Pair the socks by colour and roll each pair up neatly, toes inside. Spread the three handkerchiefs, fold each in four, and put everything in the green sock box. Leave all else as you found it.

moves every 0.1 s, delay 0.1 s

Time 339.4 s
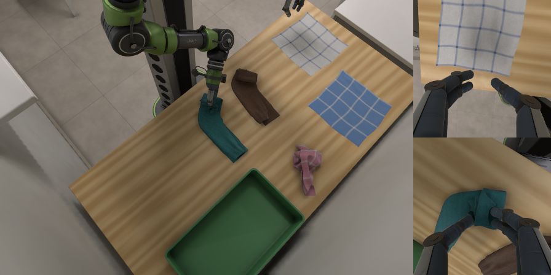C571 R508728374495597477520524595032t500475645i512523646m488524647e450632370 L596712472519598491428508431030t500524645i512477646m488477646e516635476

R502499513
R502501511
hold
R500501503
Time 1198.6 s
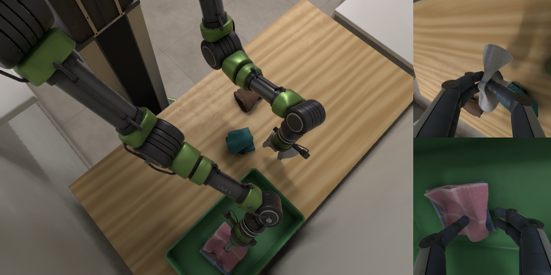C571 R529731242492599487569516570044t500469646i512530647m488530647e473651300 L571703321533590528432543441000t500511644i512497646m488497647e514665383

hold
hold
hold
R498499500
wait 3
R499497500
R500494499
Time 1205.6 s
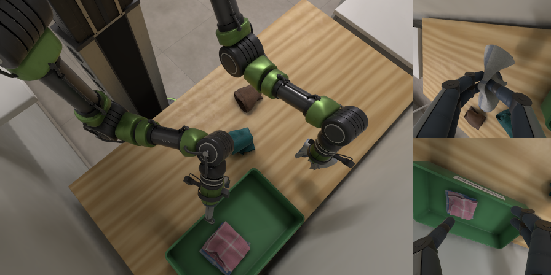C571 R512698270517597481531513594100t500442646i512558646m488558646e430671324 L595692310539587530447548430000t500511644i512497646m488497647e528655370

R492496532499493499500 L507499496499498499500
R493497526499494499500 L505499497
R496498516 L503499498
R498499508
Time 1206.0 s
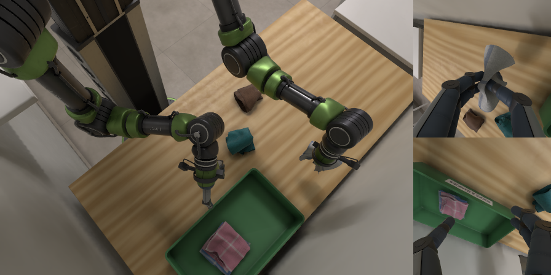C571 R509697281520596481522515596100t500442646i512558646m488558646e421671327 L598692308539587530449548428000t500511644i512497646m488497647e530653368

hold
hold
hold
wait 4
B500497495
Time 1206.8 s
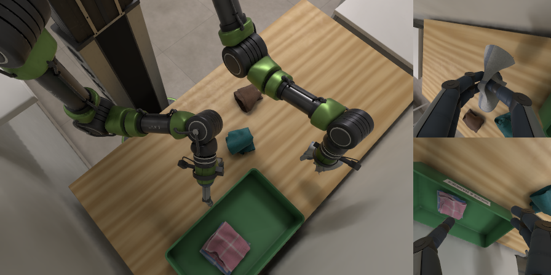C571 R509697281520596481522514597100t500442646i512558646m488558646e421671327 L598692308539587530449548428000t500511644i512497646m488497647e530653368

B499489481
L498499499 B498478463
B497469448
R494500496501500499500 B496466443
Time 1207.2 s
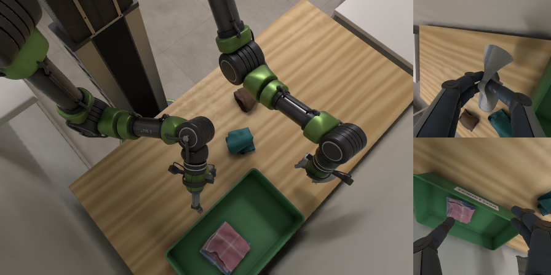C571 R499697274518596479529515595100t500442646i512558646m488558646e415671325 L589692294541587527444547432000t500511644i512497646m488497647e526653361

B496468447
B497476460
B499488479
hold
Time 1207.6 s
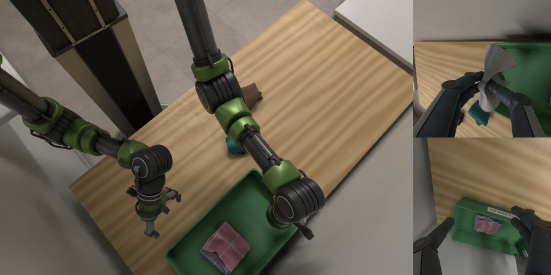C571 R471697257517596478542513590100t500442646i512558646m488558646e397671321 L563691264545587522436548440000t500511644i512497646m488497647e512653340

hold
hold
hold
hold
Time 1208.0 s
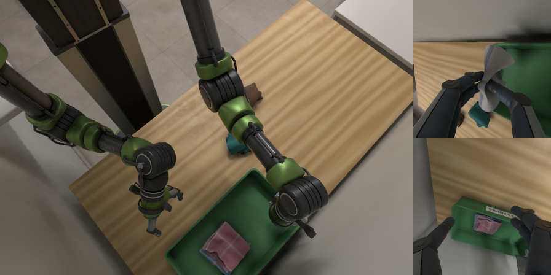C571 R474697259516596478541514590100t500442646i512558646m488558646e397671321 L567692266544587521435547440000t500511644i512497646m488497647e511653339

hold
hold
hold
hold
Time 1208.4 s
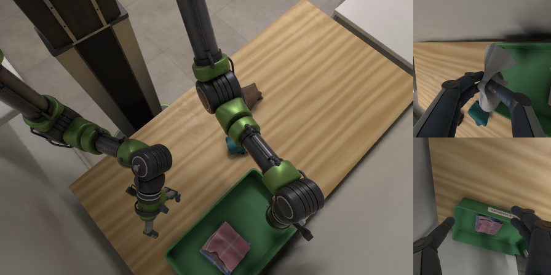C571 R472697258516596478542514590100t500442646i512558646m488558646e396671321 L565692265545587521436548440000t500511644i512497646m488497647e511653339

hold
hold
hold
hold
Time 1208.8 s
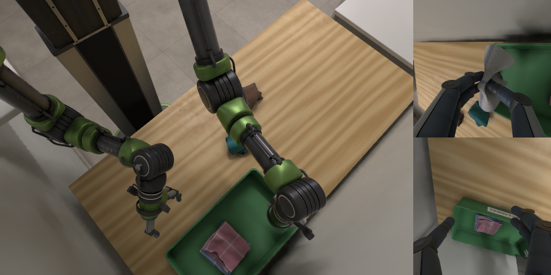C571 R473697258516596478542514590100t500442646i512558646m488558646e397671321 L565692266544587521436548440000t500511644i512497646m488497647e511653339

hold
hold
hold
hold
hold
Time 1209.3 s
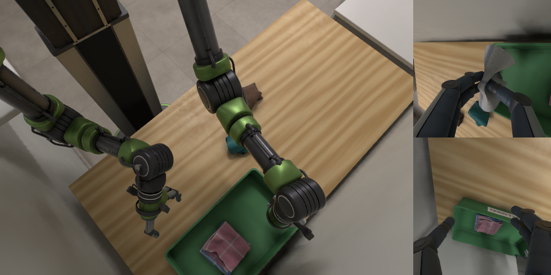C571 R473697258516596478542514590100t500442646i512558646m488558646e397671321 L565692266544587521436548440000t500511644i512497646m488497647e511653339

hold
R499500501 L499500501
R499505501e501505499 L499504501e501504499
R500513501e501514499 L499513501e501513499
R500522501e501522499 L500522501e501521499
R500528500e501526500 L500528501e501526499
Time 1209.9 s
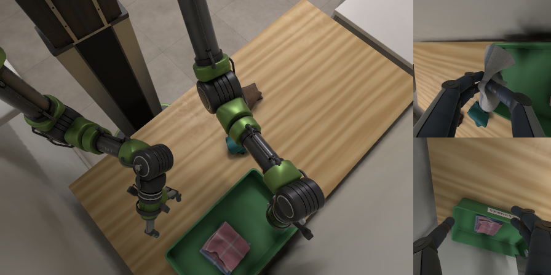C571 R473698258516596478542514590100t500442646i512558646m488558646e396673322 L565694266544587521436548440000t500511644i512497646m488497647e511654339

R499528500e500527500 L500528501e501526499
R499524501e501527499 L499524501e501526499
R499515501e502519499 L499515501e501518499
hold
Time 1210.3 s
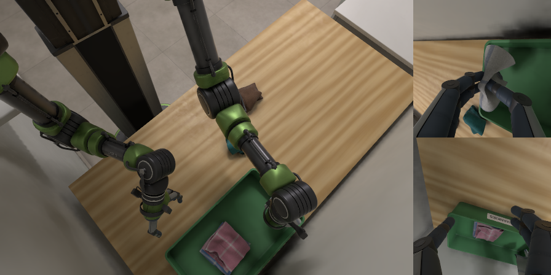C571 R473708258516596478542514590100t500442646i512558646m488558646e396682322 L565703266544587521436548440000t500511644i512497646m488497647e511663339

hold
hold
hold
hold
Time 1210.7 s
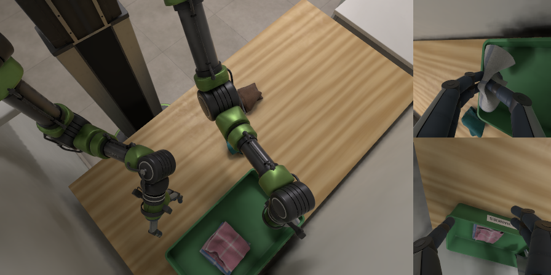C571 R473710258516596478542514590100t500442646i512558646m488558646e397684321 L565705266544587521436548440000t500511644i512497646m488497647e511665339

hold
hold
hold
L500501502
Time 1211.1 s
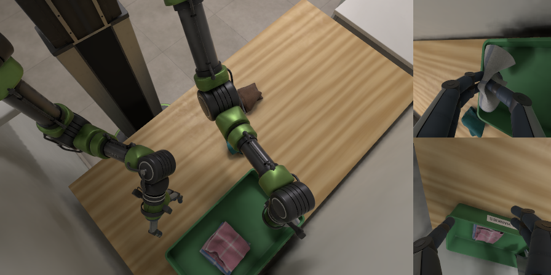C571 R473710258516596478542514590100t500442646i512558646m488558646e397684321 L565705266544587521436548440000t500511644i512497646m488497647e511665339

L501504504
L503508505501499501500
L503511506
L503513505501499502500
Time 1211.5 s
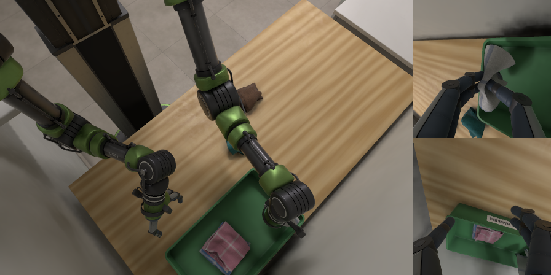C571 R473710258516596478542514590100t500442646i512558646m488558646e397684321 L566707266544587522436548440000t500511644i512497646m488497647e512666339

L502514504501499501500
L500515502501499500500
L498516500502499499500
L496516498502499499500
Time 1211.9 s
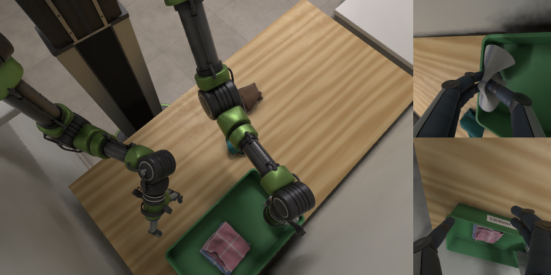C571 R473710258516596478542514590100t500442646i512558646m488558646e397684321 L567711267543587523436547440000t500511644i512497646m488497647e512666340

L495514496502499499500
L493511494
L491509492
L489507491
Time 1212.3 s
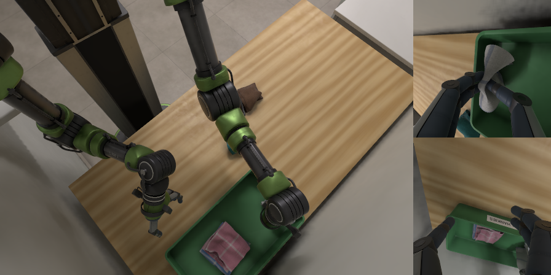C571 R473710258516596478542514590100t500442646i512558646m488558646e397684321 L565717266543586526437550440000t500511644i512497646m488497647e511665338

L488506490
L487505489
L486505489
L486505489
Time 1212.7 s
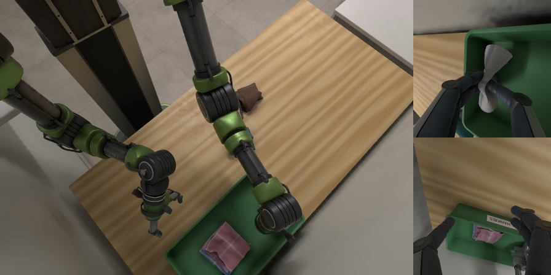C571 R473710258516596478542514590100t500442646i512558646m488558646e397684321 L562719263543586526437550440000t500511644i512497646m488497647e510664336

L487506489
L487506490
L488506490
L488505490
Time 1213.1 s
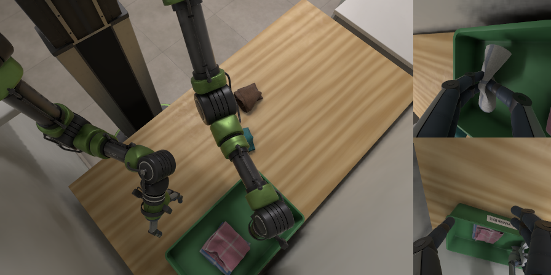C571 R473710258516596478542514590100t500442646i512558646m488558646e397684321 L557722258543586526437550440000t500511644i512497646m488497647e508662333

L488505490
L488505490
L489505491
L492504492
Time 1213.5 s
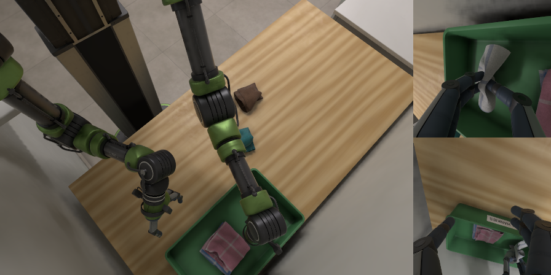C571 R473710258516596478542514590100t500442646i512558646m488558646e397684321 L553724255543586526437550440000t500511644i512497646m488497647e507661330

L493503494
hold
hold
hold
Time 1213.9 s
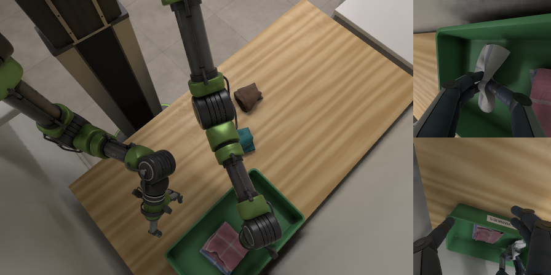C571 R473710258516596478542514590100t500442646i512558646m488558646e397684321 L551725252543586526437550440000t500511644i512497646m488497647e507660329

hold
L500496501500500501500
L500493501499500502500
L499489501497500503500
L499488501496500504500
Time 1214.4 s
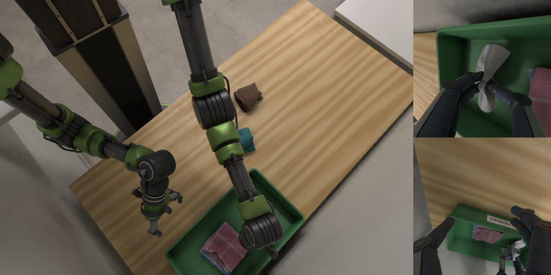C571 R473710258516596478542514590100t500442646i512558646m488558646e397684321 L551724252542587526436548440000t500511644i512497646m488497647e507660329

L498486501496500505500
L498485500496500505500
L497484499495500506500
L496485498494500506500
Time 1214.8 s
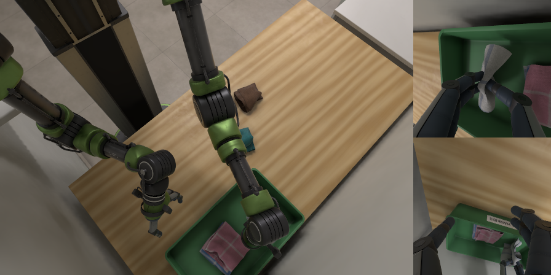C571 R473710258516596478542514590100t500442646i512558646m488558646e397684321 L550719252536591521433541438000t500511644i512497646m488497647e508661332

L495485497494500507500
L494486497494500508500
L493486495493500509500
L492487494493500509500
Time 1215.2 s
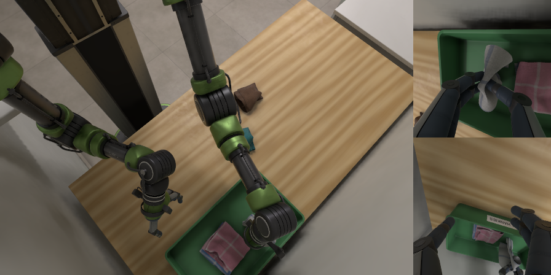C571 R473710258516596478542514590100t500442646i512558646m488558646e397684321 L548714251529595515431531435000t500511644i512497646m488497647e509662333

L491489494492499509500
L491492494492499509500
L492498494492500510500
L493502494492500511500
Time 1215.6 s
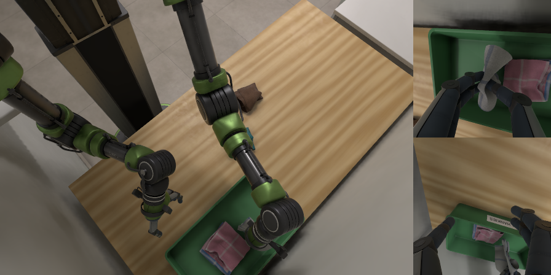C571 R473710258516596478542514590100t500442646i512558646m488558646e397684321 L545711248519598506428518433000t500511644i512497646m488497647e510663334

L494505495493500510500
L496505496494499508500
L497503498
hold
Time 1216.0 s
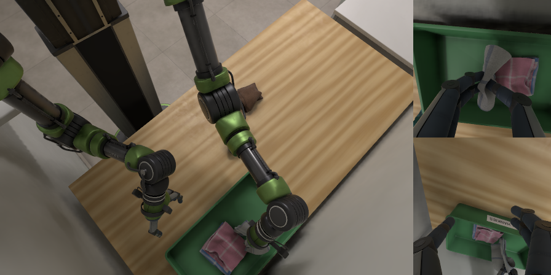C571 R473710258516596478542514590100t500442646i512558646m488558646e397684321 L543713246508600498427505432000t500511644i512497646m488497647e512663335

hold
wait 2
L500501502499501501500
L501503503498501501500
L502506505497501502500
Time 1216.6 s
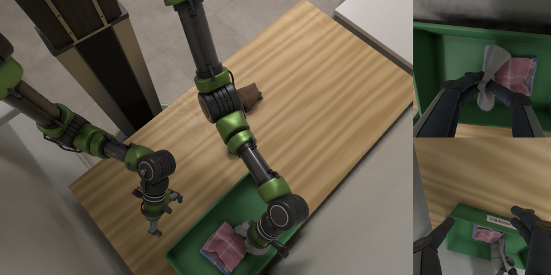C571 R473710258516596478542514590100t500442646i512558646m488558646e397684321 L543713246507600497427503431000t500511644i512497646m488497647e512663336

L503508507497500503500t500477488
L504509508497500503500
L505509509497500503500
L506508509497500503500
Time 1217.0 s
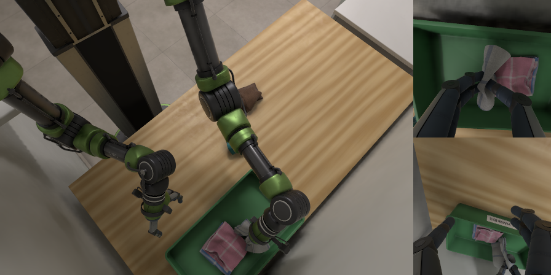C571 R473710258516596478542514590100t500442646i512558646m488558646e397684321 L544716247504600494427499432000t500511644i512497646m488497647e512665338

L507507510497500503500
L507506511
L508506511498500502500
L508506511
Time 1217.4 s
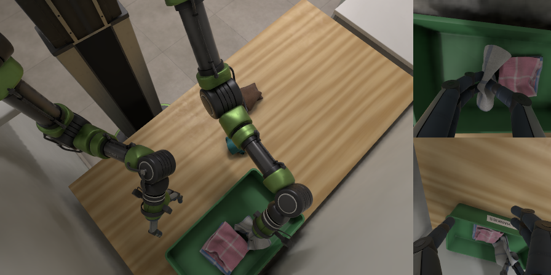C571 R473710258516596478542514590100t500442646i512558646m488558646e397684321 L546719250500600491427494432000t500511644i512497646m488497647e513666341

L508506510498500502500
L508507510
L508507509498500501500
L507508509499500501500
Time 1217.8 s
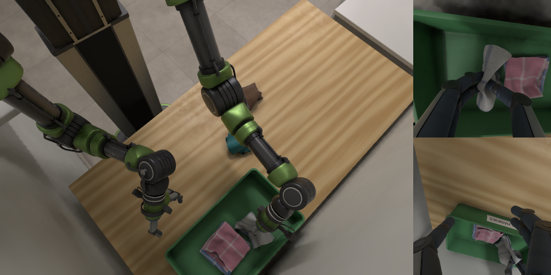C571 R473710258516596478542514590100t500442646i512558646m488558646e397684321 L549721254498599489427491432000t500511644i512497646m488497647e515667343

L507509509499500501500
L506509509499500501500
L505509508499500501500
L504507506499500501500
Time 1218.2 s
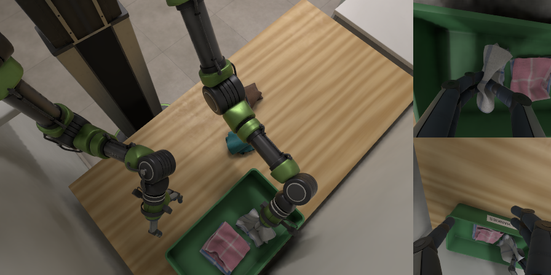C571 R473710258516596478542514590100t500442646i512558646m488558646e397684321 L552724256497599488427490432000t500511644i512497646m488497647e515668345

L503505505499500501500
L502502503
hold
hold
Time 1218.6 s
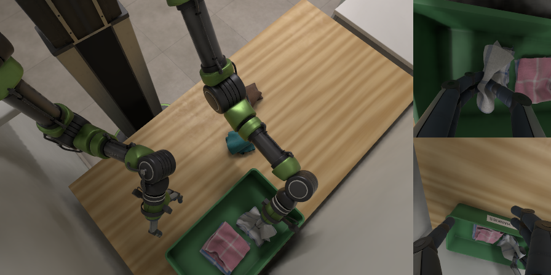C571 R473710258516596478542514590100t500442646i512558646m488558646e397684321 L553727258496599487427488432000t500511644i512497646m488497647e516668346

hold
L499501500
L499502500499500501500
L499505501
L500506501
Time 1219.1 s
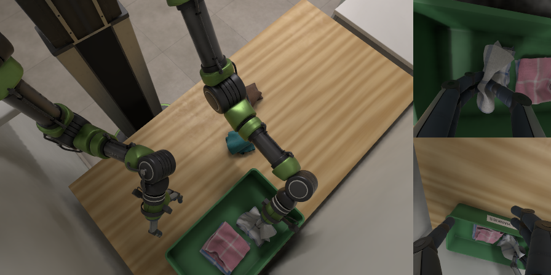C571 R473710258516596478542514590100t500442646i512558646m488558646e397684321 L553727258495599486427487432000t500511644i512497646m488497647e516668346

L500508501498500501500
L499508500498500502500
L499509501
L499509500499499501500
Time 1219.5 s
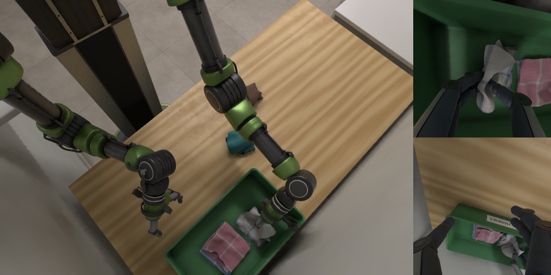C571 R473710258516596478542514590100t500442646i512558646m488558646e397684321 L553731258493599485428485433000t500511644i512497646m488497647e517668346

L499509500
L498509499499500501500
L497508499
L497508499
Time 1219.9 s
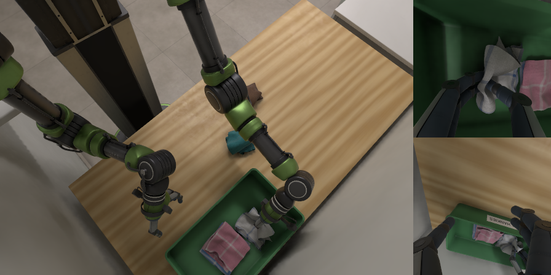C571 R473710258516596478542514590100t500442646i512558646m488558646e397684321 L553734257492598484428483433000t500511644i512497646m488497647e517667346

L497506499499500500500
L497505499
hold
hold
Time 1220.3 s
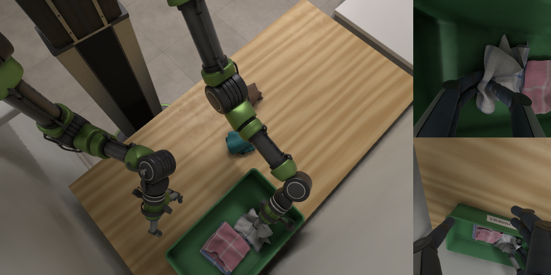C571 R473710258516596478542514590100t500442646i512558646m488558646e397684321 L552736257492598483428483433000t500511644i512497646m488497647e517667346

hold
L499499500t500478488
L498498499t500487493i500507495m500509494
L499498500501500500500t500505500i500488500m500489499
L500498501501500499500t500519502i500477501m500480500
L501499503503500498500t500522502i500477501m500479500
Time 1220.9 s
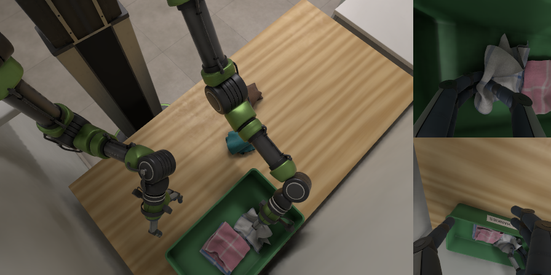C571 R473710258516596478542514590100t500442646i512558646m488558646e397684321 L552736257493598484428483433010t500516644i512488646m488489646e517667345

L501499503503500496500i500481500m500480500
L502499503505500495500t500506500i500490500m500489500
L502498503505500494500
L502498503505500494500
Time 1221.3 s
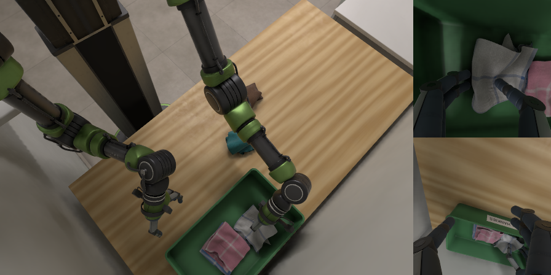C571 R473710258516596478542514590100t500442646i512558646m488558646e397684321 L553736257497599488427489432043t500531645i512471646m488471646e517667345

L502498504505500495500
L502498504504500496500
L503498504504500496500
L503498504504500496500
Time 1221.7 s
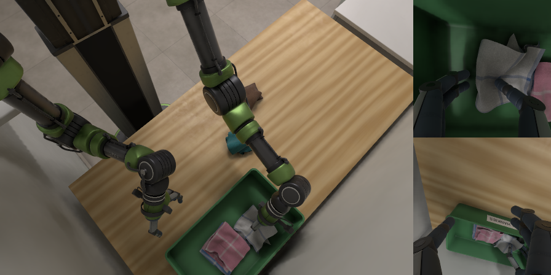C571 R473710258516596478542514590100t500442646i512558646m488558646e397684321 L554735259503600493427498432044t500531645i512470646m488471646e516667344

L503498504504500496500
L503498504503500496500
L503498504503500497500
L502499504502500497500
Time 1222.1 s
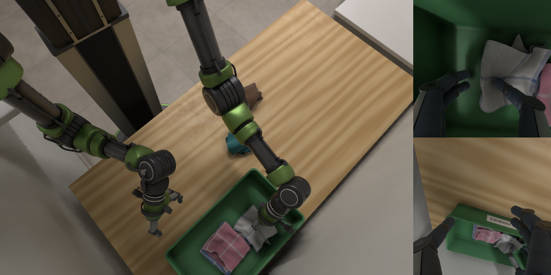C571 R473710258516596478542514590100t500442646i512558646m488558646e397684321 L555735260507600497427503432044t500531645i512470646m488471646e515667344

L502498503502500498500
L501497502
L500495501
L499492501
